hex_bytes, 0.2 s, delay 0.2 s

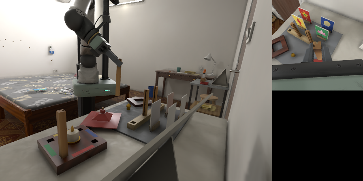R -67 39 589, 75 66 3, 4 1 -100, 17. Base. Camera 320, 2 25 97, 100 -7 0

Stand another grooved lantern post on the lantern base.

6959C072C6B580A906FF5800800800
